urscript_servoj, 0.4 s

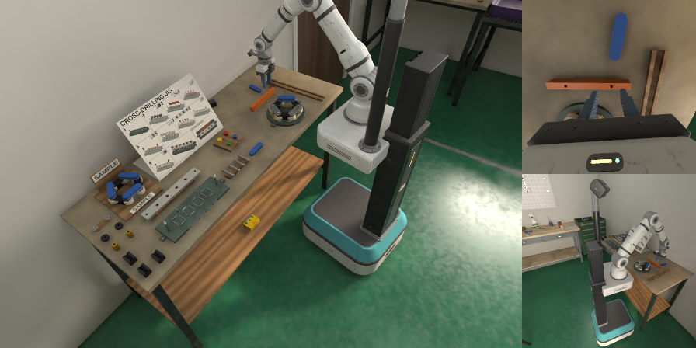R joints -7 36 104 0 40 -7, 589 67 87, 0 0 -100, 24 -97 0, 40. Torso joints 540. Base. Camera -546 1135 1136, 51 -43 -75, -71 -70 -8
servoj([-0.1268, 0.6326, 1.8147, -0.0025, 0.6934, -0.1168])
rq_move(162)
set_torso([0.540])
set_base([0.000, 0.000, 0.0000])

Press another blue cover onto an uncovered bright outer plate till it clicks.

servoj([-0.1040, 0.8192, 1.4793, -0.0021, 0.8396, 0.0991])
set_base([0.000, 0.000, -0.0001])
